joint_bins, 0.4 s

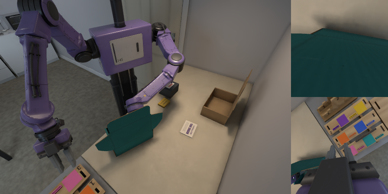R joints 148 15 -22 102 42 -25 -51, 566 -443 241, 48 0 -88, 0 -100 0, 30. L joints 74 -6 81 68 -74 -92 104, 446 -121 55, -1 0 -100, 0 -100 0, 48. Torso joints 810. Base. Camera 877 -267 725, -67 32 -68, 48 88 -6

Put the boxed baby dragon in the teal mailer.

128 128 128 128 128 128 128 81 124 125 125 120 126 133 123 170 128 128 128 128
